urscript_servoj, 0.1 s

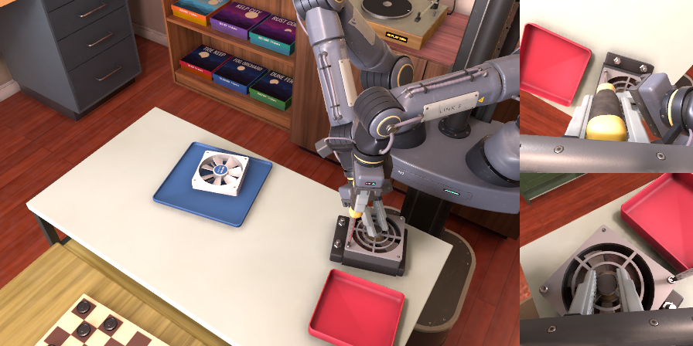R joints 15 32 25 123 10 7 -70, 440 -57 83, 31 56 -77, 87 -49 0, 24. L joints -37 53 2 54 -17 85 -21, 507 -96 227, 0 0 -100, -89 -45 0, 31. Torso joints 500. Base. Camera 1164 60 963, -60 -36 -72, -51 86 0
servoj([0.2662, 0.5565, 0.4280, 2.1520, 0.1709, 0.1300, -1.2222]) # right
rq_move(200) # right
servoj([-0.6532, 0.9325, 0.0432, 0.9491, -0.3043, 1.4915, -0.3654]) # left
rq_move(184) # left
set_torso([0.500])
set_base([0.000, 0.000, 0.0000])

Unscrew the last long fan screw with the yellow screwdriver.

rq_move(232) # right
servoj([-0.6087, 0.9410, 0.1412, 0.9388, -0.3792, 1.5105, -0.8296]) # left
rq_move(217) # left
